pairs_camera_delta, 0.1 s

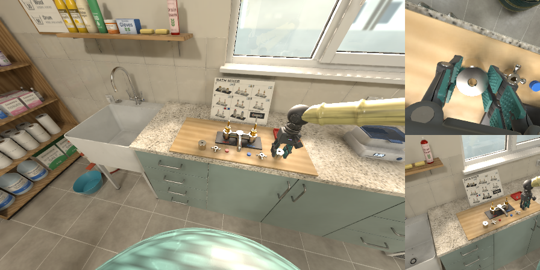R 404 91 713, 1 75 66, -98 -13 15, 43. Base. Camera 612, 0 -75 -66

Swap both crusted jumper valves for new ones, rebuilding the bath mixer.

position x=-13 y=-41 z=-13 rotation rx=+0.0 ry=-2.3 rz=-2.0 grip=-10 | base forward=+0 left=+0 turn_left=+0.0
